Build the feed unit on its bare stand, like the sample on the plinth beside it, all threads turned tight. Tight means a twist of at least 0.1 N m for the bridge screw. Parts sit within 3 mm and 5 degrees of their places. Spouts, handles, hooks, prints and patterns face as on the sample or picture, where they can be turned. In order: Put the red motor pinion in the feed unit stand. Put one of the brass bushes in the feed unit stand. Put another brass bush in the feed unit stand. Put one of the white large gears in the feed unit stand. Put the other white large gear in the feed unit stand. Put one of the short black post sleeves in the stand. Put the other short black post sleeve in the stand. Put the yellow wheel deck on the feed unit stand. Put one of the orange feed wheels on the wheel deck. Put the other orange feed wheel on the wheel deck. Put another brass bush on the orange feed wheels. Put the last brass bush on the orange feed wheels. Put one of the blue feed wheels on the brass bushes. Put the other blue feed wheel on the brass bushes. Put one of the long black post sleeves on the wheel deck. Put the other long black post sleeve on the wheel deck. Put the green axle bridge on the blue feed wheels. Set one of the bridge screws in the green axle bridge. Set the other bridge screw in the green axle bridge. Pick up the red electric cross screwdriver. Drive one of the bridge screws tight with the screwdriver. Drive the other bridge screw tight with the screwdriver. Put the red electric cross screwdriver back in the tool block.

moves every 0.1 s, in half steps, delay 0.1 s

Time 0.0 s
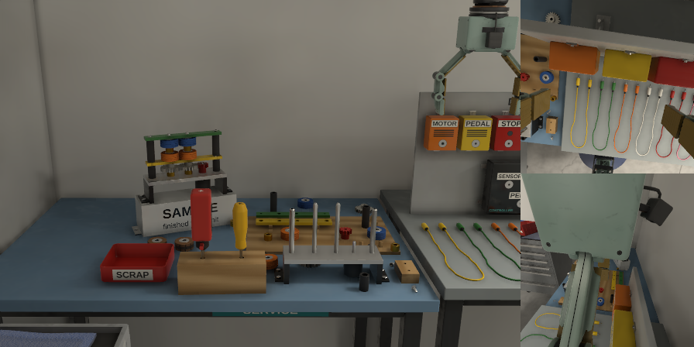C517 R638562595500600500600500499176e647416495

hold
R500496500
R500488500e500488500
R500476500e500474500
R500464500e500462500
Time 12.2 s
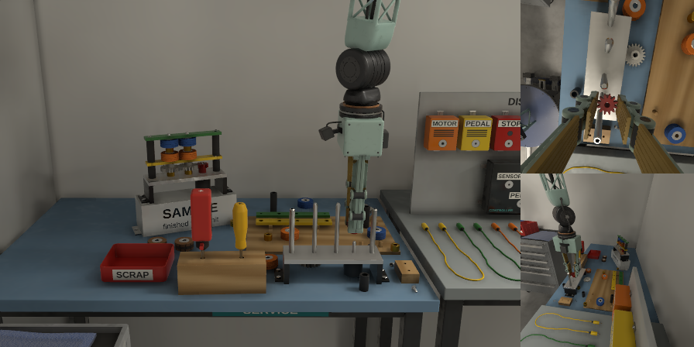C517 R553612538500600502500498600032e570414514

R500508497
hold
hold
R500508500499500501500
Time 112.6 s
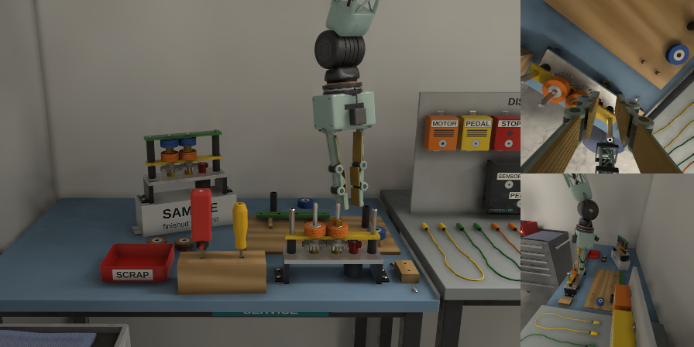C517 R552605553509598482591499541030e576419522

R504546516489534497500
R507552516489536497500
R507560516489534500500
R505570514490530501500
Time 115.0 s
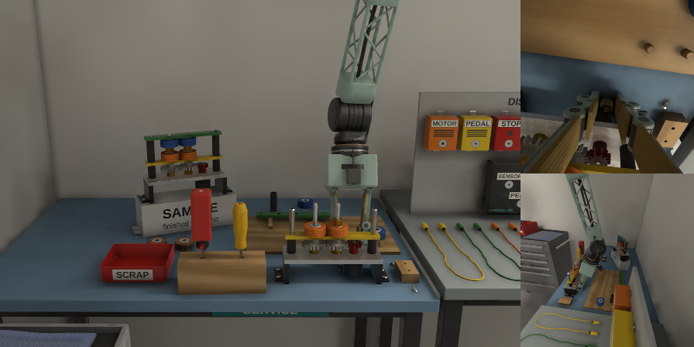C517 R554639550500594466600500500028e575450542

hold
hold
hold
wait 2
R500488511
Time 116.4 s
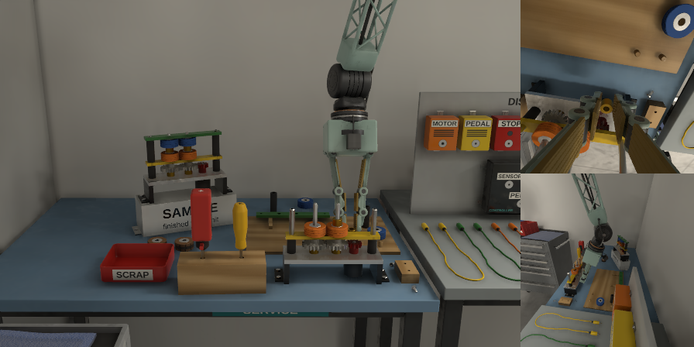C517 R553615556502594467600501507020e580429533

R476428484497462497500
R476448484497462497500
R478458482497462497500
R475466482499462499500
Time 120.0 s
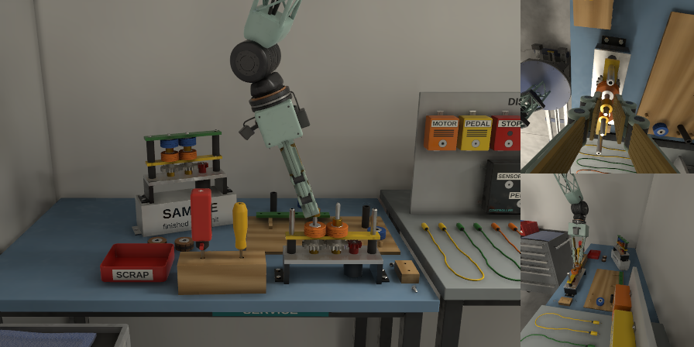C517 R526604538535594500500500600020e545424499

R500522500
hold
R500502500
hold
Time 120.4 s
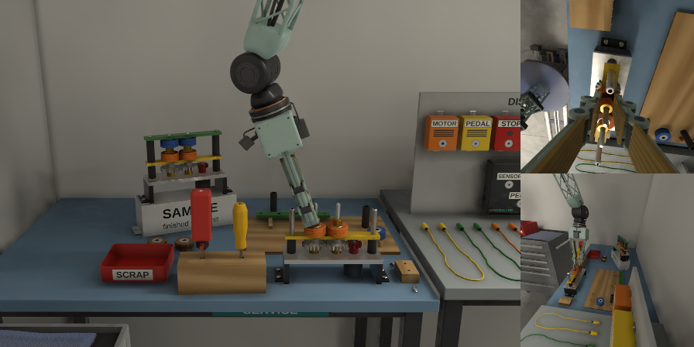C517 R526607538534594500500500600020e544426499

hold
R499502501500500500513
hold
R500502500
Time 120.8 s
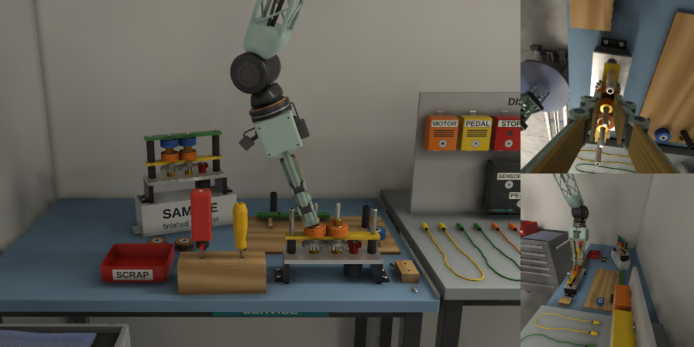C517 R526608538534594500500500600024e544427499

hold
R500488500
R500472500
R501444501
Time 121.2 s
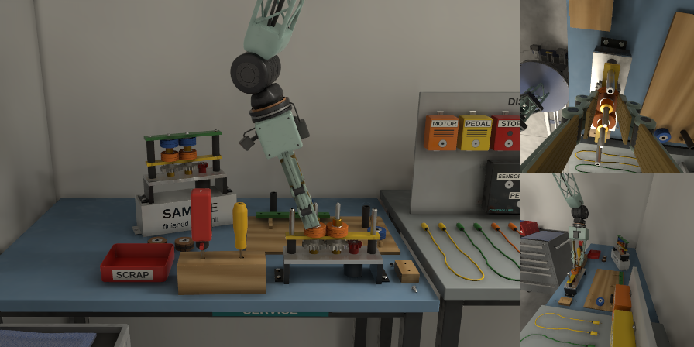C517 R526606538534594500500500600034e545424499

R503416503500502500500
R519416518500506503535
R546442542498514507500
R566480567497520511500
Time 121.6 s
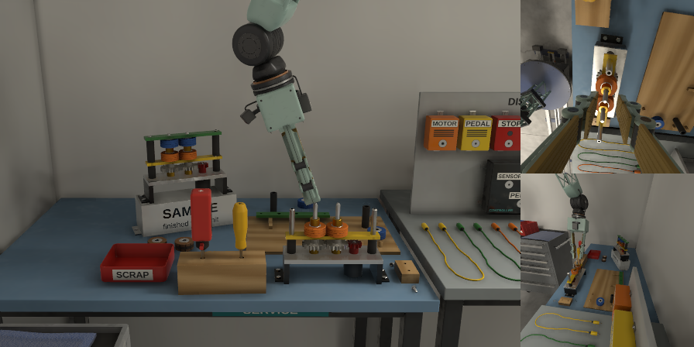C517 R529590540532595500503499600034e555412497

R574510576498522513500
R574530573501522513500
R572540573504522513500
R572546573505520514500
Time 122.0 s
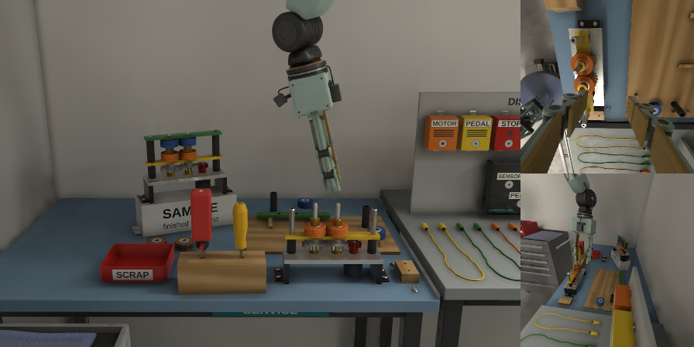C517 R544593556522597495519501598069e570413512

R570548571505520514500
R567550568507520513500
R566554567508518512500
R565558565508518512500
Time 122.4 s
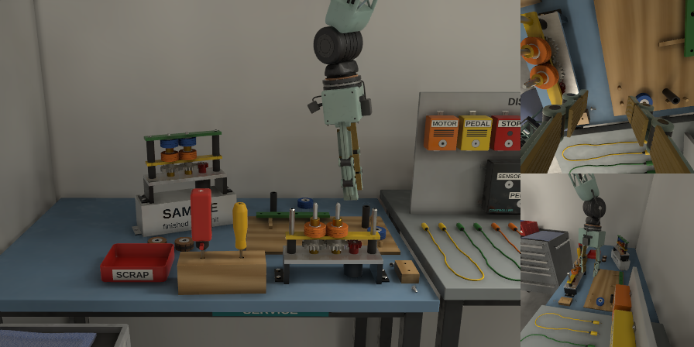C517 R559604571512599495534501594069e583419526

R563560564508518512500
R559564560507518510500
R554564554508516509500
R540556542508512506500
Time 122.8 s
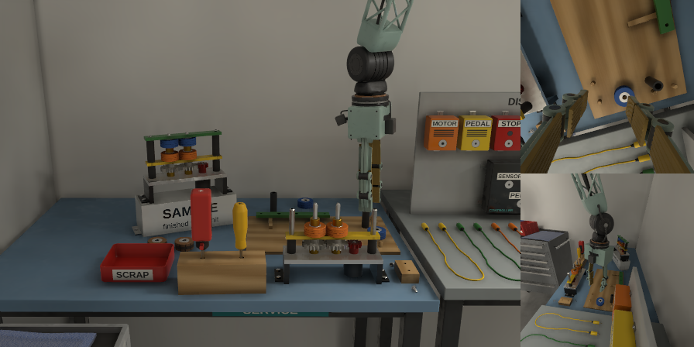C517 R574619586502600497548501588069e594429539

R525542523506506503500
R510524510504502502500
R503512503
hold
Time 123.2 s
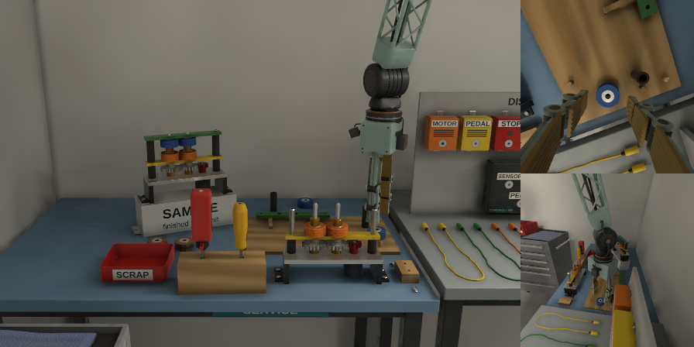C517 R577625589500600499550501586069e597434544

hold
R499514499
R499530499
R500544500
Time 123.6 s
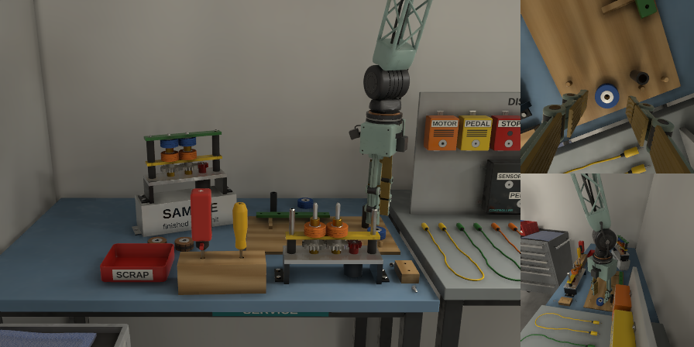C517 R577627589500600500550500586069e596436545

R500544500
R500538500
R499528501
R500514500
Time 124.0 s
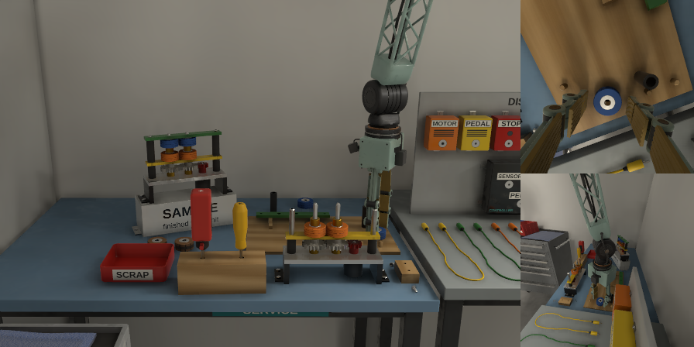C517 R577636589500600499550500586069e594443548

R500504500
hold
R500500500501500501469
hold
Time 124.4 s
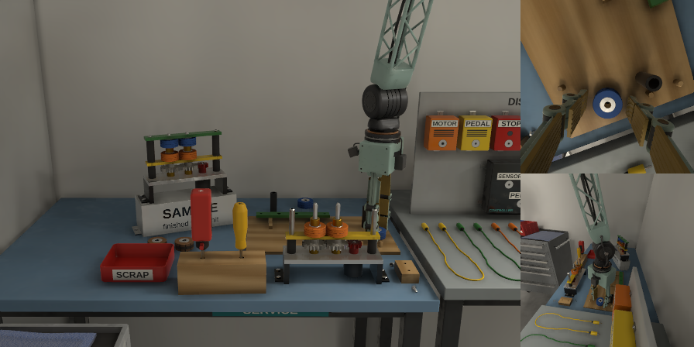C517 R577637589500600500550500586069e594443548

hold
hold
hold
hold
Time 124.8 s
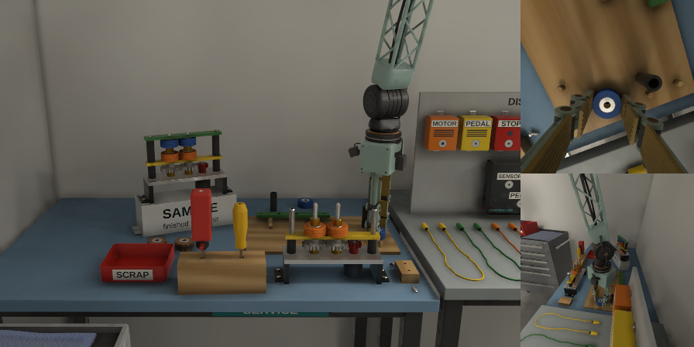C517 R577637589500600500550500586047e595443548

hold
hold
R500482500
R499460499
R492434486499496499500
